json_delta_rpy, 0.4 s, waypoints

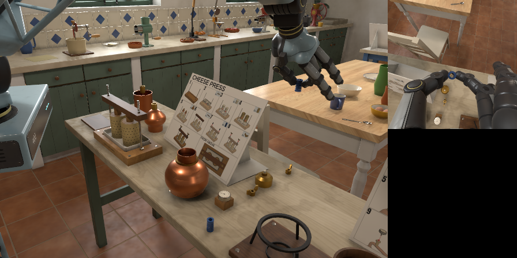R 879 35 339, 47 30 -83, 53 -85 0, 12, tips 0 -20 176, 30 99 175, 0 16 178, -30 99 175. Camera 336 -713 580, 26 87 -42, 96 -28 0

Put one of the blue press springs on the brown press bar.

{"arm": {"position": {"x": -111.6, "y": 97.3, "z": -10.1}, "rotation": {"roll": 0.3, "pitch": 0.2, "yaw": 7.2}, "grip": 0.00, "thumb": {"thumb_x": 0.0, "thumb_y": 9.0, "thumb_z": -3.4}, "index": {"index_x": 0.0, "index_y": -0.2, "index_z": 0.1}, "middle": {"middle_x": 0.0, "middle_y": -14.4, "middle_z": -5.5}, "ring": {"ring_x": 0.0, "ring_y": -0.2, "ring_z": 0.1}}}
